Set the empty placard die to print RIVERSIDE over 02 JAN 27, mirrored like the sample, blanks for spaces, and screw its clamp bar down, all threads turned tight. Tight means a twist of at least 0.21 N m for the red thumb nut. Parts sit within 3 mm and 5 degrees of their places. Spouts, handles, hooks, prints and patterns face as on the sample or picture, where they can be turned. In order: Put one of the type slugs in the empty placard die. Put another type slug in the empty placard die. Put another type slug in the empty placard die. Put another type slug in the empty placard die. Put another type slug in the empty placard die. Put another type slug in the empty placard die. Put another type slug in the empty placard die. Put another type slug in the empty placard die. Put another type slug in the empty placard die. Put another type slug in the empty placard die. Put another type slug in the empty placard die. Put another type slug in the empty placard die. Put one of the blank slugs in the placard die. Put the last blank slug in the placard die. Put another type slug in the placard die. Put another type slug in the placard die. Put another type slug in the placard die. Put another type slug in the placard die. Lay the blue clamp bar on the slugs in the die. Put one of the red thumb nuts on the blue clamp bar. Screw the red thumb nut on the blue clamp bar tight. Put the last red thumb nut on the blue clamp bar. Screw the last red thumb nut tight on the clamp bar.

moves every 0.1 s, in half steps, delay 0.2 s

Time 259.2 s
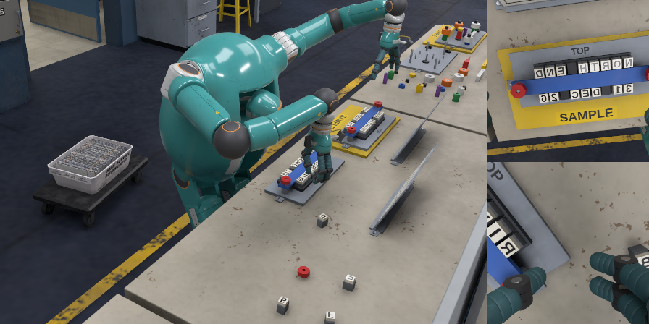C530 R566706597498600501547502412036t500473645i512526646m488526646e504660556 L638672725500600500435500424126t500575645i512426647m488426647e595645779

hold
hold
hold
hold
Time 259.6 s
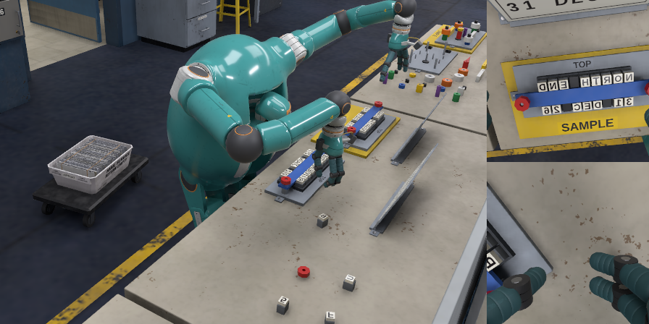C530 R570706594498600501547501412036t500473645i512526646m488526646e510660553 L642672723500600500435500424126t500575645i512426647m488426647e600645776

hold
hold
hold
hold
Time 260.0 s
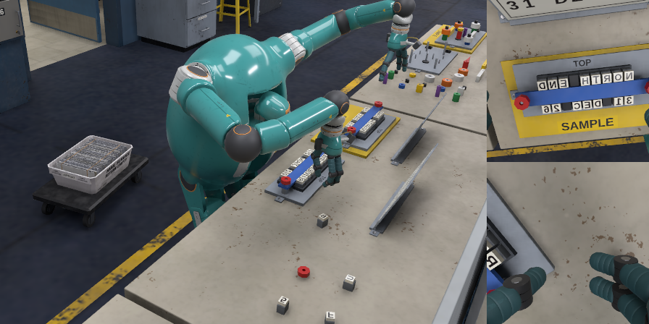C530 R570706595498600501547501412036t500473645i512526646m488526646e509660553 L642672723500600500435500424126t500575645i512426647m488426647e599645777

hold
R495504478500498500500t500499500m500501500
R488506455500492500500
R482510424500474500500
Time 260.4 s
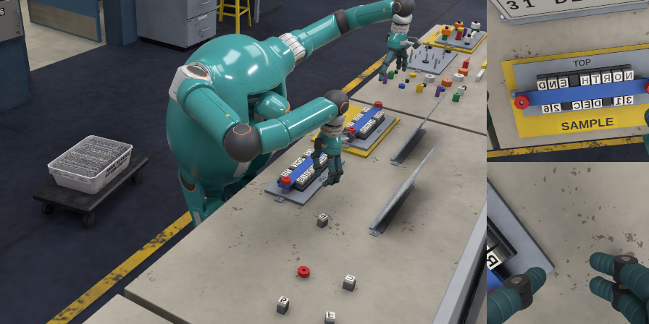C530 R570706595498600501547501412036t500473645i512526646m488526646e509660553 L642672723500600500435500424126t500575645i512426647m488426647e599645777

R477514398500452500500
R472518383500434500500
R472518377500422500500
R471518375500416500500
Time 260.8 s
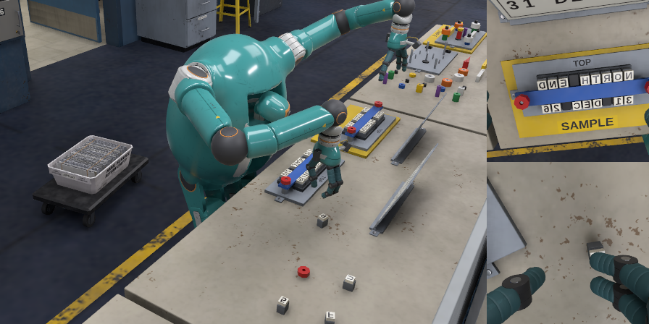C530 R566708579499600500563501423037t500472645i512526646m488527646e500660548 L642672723500600500435500424126t500575645i512426647m488426647e599645777

R472518377502416500500
R470518377502416500500
R472518377500418498500
R472520381500426498500
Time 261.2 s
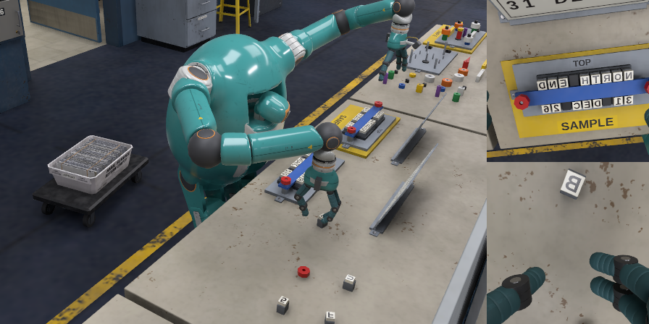C530 R560712552499600500596501471037t500472645i512526646m488527646e487660544 L642672723500600500435500424126t500575645i512426647m488426647e599645777

R474520392500440500500
R481518416498462500500
R489516445498482500500
R495510474
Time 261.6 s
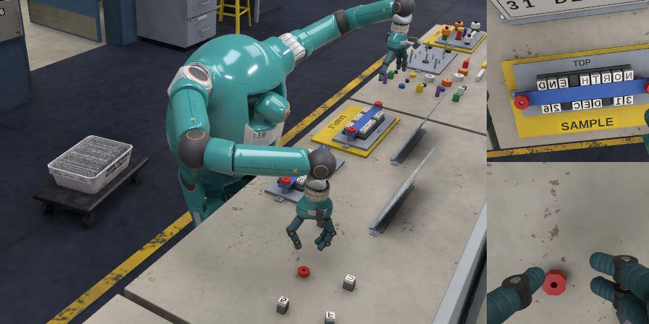C530 R554716527500600501597500524037t500472645i512526646m488527646e481660544 L642672723500600500435500424126t500575645i512426647m488426647e599645777

hold
hold
hold
R498514500500514500500e498498500
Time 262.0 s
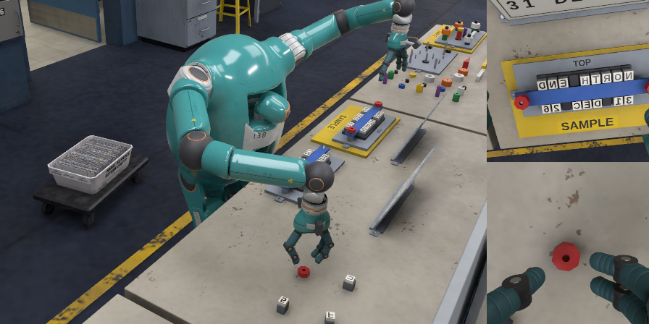C530 R553718519500600500595500532037t500472645i512526646m488527646e482661544 L642672723500600500435500424126t500575645i512426647m488426647e599645777

R498526500500528500500
R498530500500534500500
R498534500500530500500
R498532500500518500500
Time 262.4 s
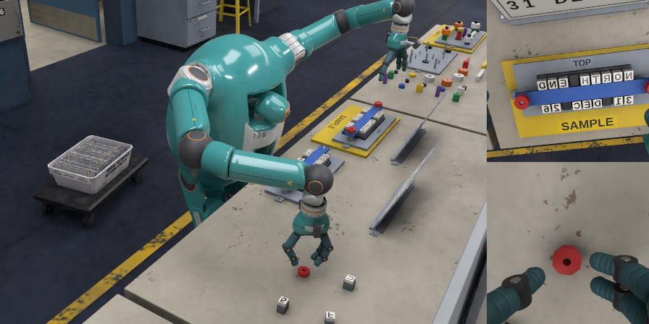C530 R553721519500600500598500522037t500472645i512526646m488527646e482661544 L642672723500600500435500424126t500575645i512426647m488426647e599645777

R500528500
R500518500
hold
hold
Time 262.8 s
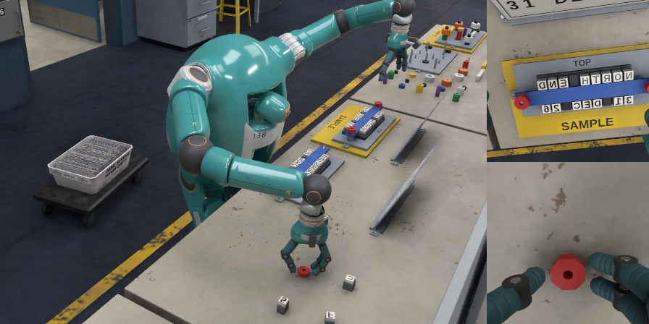C530 R552728519500600500600500507037t500472645i512526646m488527646e482665544 L642672723500600500435500424126t500575645i512426647m488426647e599645777

Rt500503500i500497500m500497500
Rt500504500i500496500
Rt500504500m500496500
Rt500504500i500496500m500496500
Rt500504500i500496500
Rt500504500i500496500m500496500
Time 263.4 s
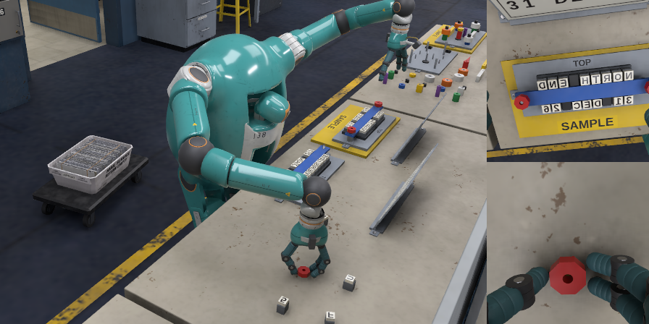C530 R552728519500600500600500508031t500475645i512523646m488524646e482665544 L642672723500600500435500424126t500575645i512426647m488426647e599645777

Rt500504500i500496500
Rt500500501i500501500m500501500
Rt500505498i500497499m500498499
Rt500510496i500494498m500494498
Rt500513495i500490497m500490497
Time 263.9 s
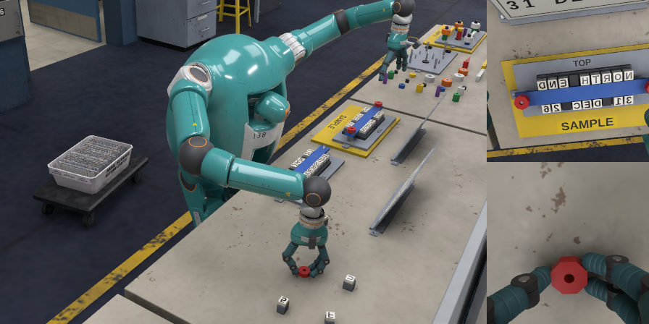C530 R552728519500600500600500508026t500478646i512520646m488522646e482665544 L642672723500600500435500424126t500575645i512426647m488426647e599645777

Rt500511496
Ri500490497m500490497
Rt500511496
hold
hold
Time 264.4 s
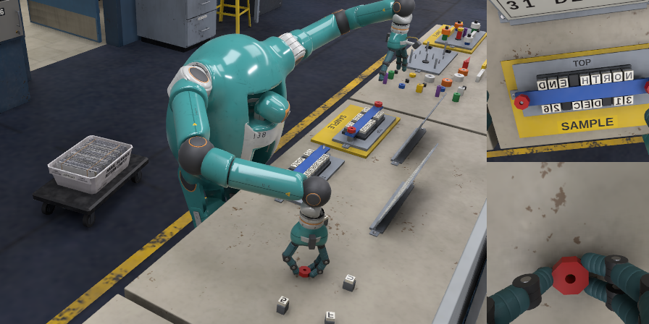C530 R552728519500600500600500508022t500481645i512519646m488520646e482665544 L642672723500600500435500424126t500575645i512426647m488426647e599645777

R500500502500502500500
R500496502
R498480500
R500458502500498500500
R504436518500494500500
R507424539500490500500
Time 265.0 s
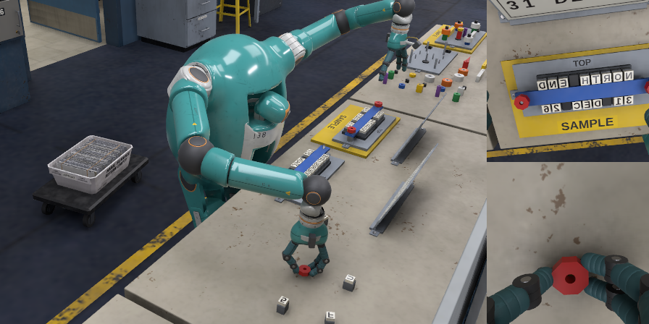C530 R552727519500600500600500507022t500481645i512519646m488520646e482664544 L642672723500600500435500424126t500575645i512426647m488426647e599645777

R513436569500476500500
R519460596500458500500
R521482612500436500500e508490499
R519494616502422502500
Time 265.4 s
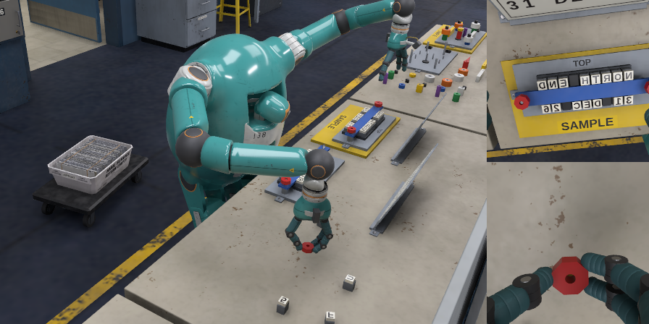C530 R554713528500600500599500517022t500481645i512519646m488520646e480659543 L642672723500600500435500424126t500575645i512426647m488426647e599645777

R519500613502414502500
R520498608502410500500
R518500607502408500500
R518500607502408502500
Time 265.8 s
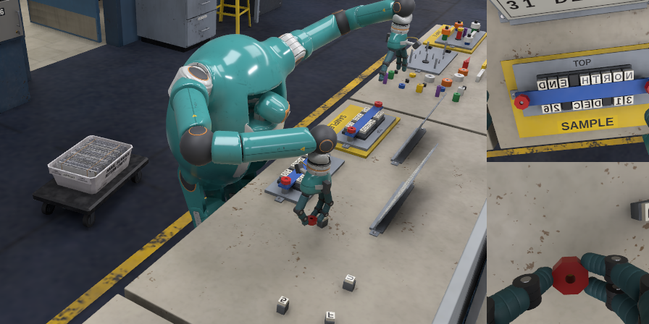C530 R558710553500600499575501566022t500481645i512519646m488520646e484658544 L642672723500600500435500424126t500575645i512426647m488426647e600645776

R520500606502410502500
R520500608502408500500e559500518
R518500609502408500500
R518498607500410500500
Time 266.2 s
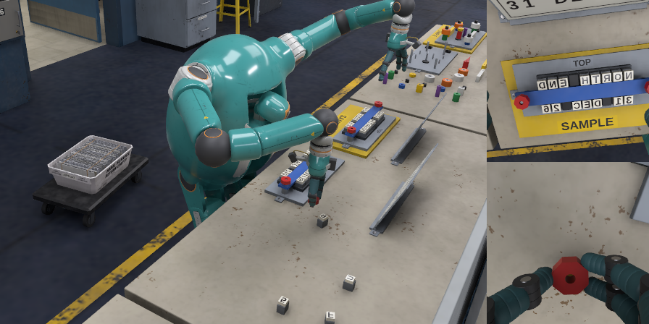C530 R562710576500600499516501599022t500481645i512519646m488520646e494660546 L642672723500600500435500424126t500575645i512426647m488426647e600645777

R518500607500410500500
R518500607502408500500
R520500606502408500500
R518500609502408500500
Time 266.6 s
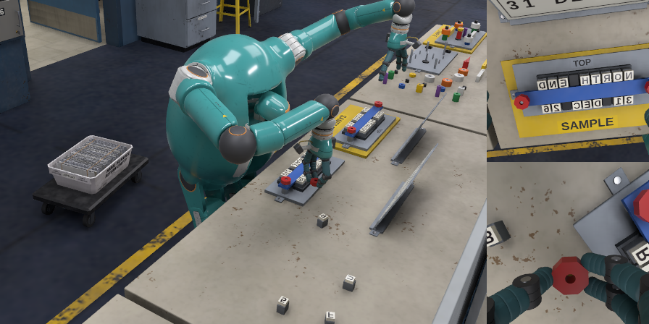C530 R566710599500600499449501586022t500481645i512519646m488520646e508660552 L642672723500600500435500424126t500575645i512426647m488426647e600645777

R518500609500410500500
R518500609500408500500
R520498606502408500500
R518498607502410500500
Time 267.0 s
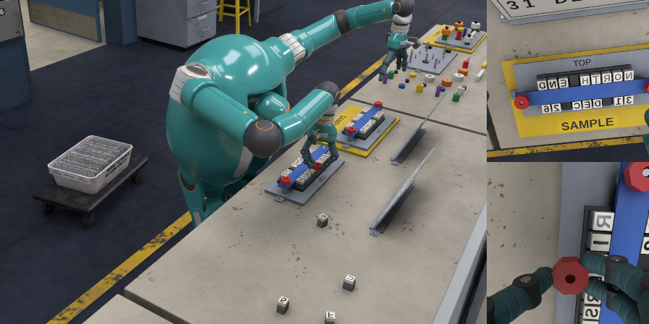C530 R570710623500600499406501534022t500481645i512519646m488520646e525661564 L642672723500600500435500424126t500575645i512426647m488426647e600645776

R519500613502416500500
R520500618502424500500
R521502616500442500500
R518504607500462498500
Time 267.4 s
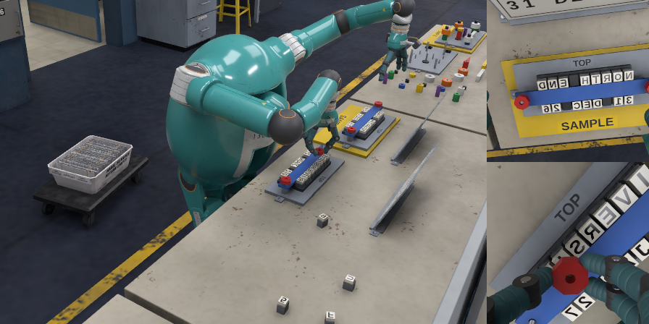C530 R574710647500600500405500469022t500481645i512519646m488520646e539660580 L642672723500600500435500424126t500575645i512426647m488426647e600645777

R513506581502480498500
R509508551502492500500
R505506524
hold
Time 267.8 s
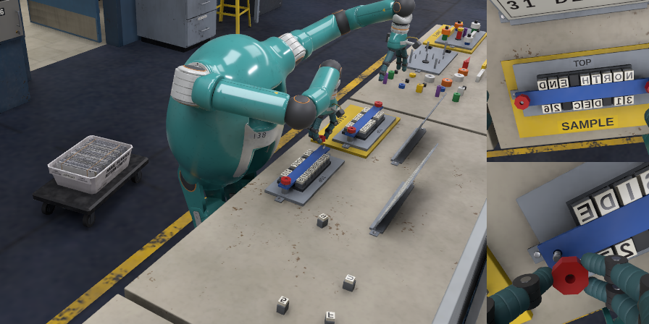C530 R577711669500600500420500440022t500481645i512519646m488520646e548659600 L642672723500600500435500424126t500575645i512426647m488426647e600645777

hold
R500500500
hold
R502502498500500498500
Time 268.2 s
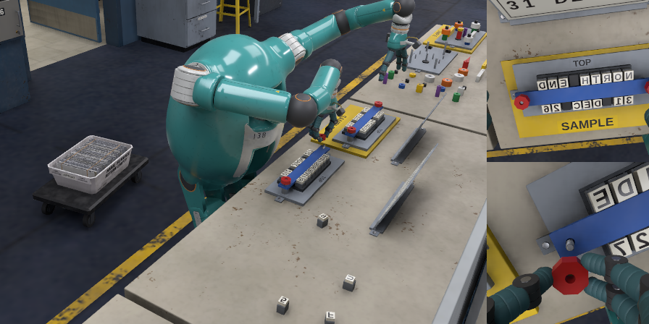C530 R578712672500600501420500440022t500481645i512519646m488520646e549659603 L642672723500600500435500424126t500575645i512426647m488426647e600645777

R503502494
R505502491
R505502491
R505504491
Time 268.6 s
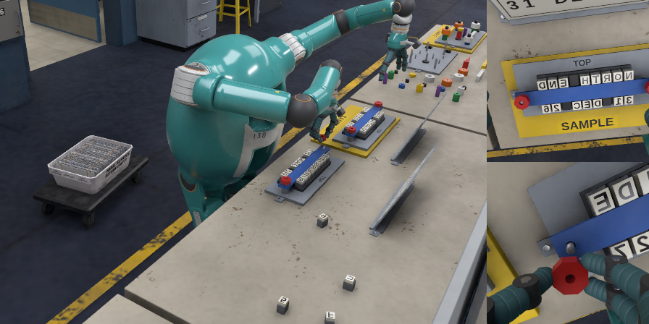C530 R578712671501600501420501440022t500481645i512519646m488520646e549659602 L642672723500600500435500424126t500575645i512426647m488426647e600645777

R505504493
R505502493
R505502491
R505504491
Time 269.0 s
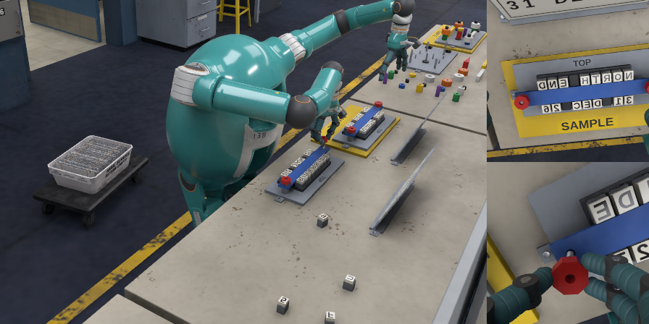C530 R579713670501600501420501440022t500481645i512519646m488520646e548659601 L642672723500600500435500424126t500575645i512426647m488426647e600645777

R503506496
R502506498
R500504500
R500504500
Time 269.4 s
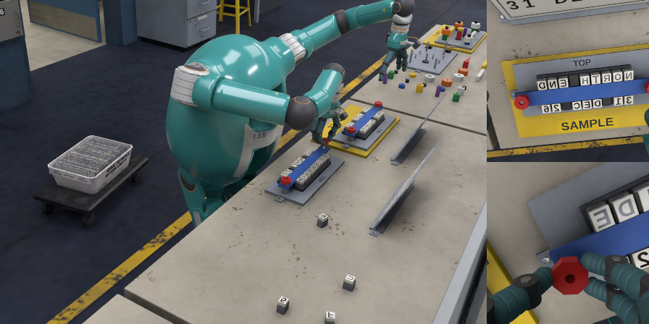C530 R580714668501600501420501440022t500481645i512519646m488520646e548660600 L642672723500600500435500424126t500575645i512426647m488426647e600645777

R500506500
R500508500
R500510500
R500510500
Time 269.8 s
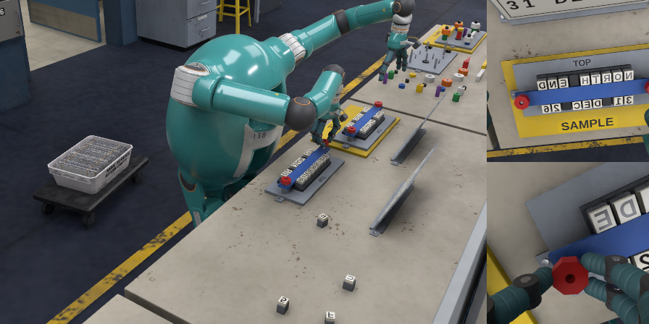C530 R580715668501600501420501440022t500481645i512519646m488520646e548660600 L642672723500600500435500424126t500575645i512426647m488426647e600645777

R500508500
R500506500
R500500500
hold
hold
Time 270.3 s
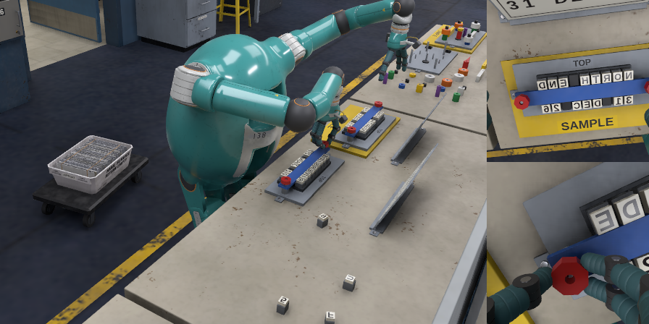C530 R580717668501600501420501440022t500481645i512519646m488520646e548661600 L641672723500600500435500424126t500575645i512426647m488426647e600645777

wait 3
R500500500500528500500
R500500500500558500500
R500500498500584500500
R500500498502602500500
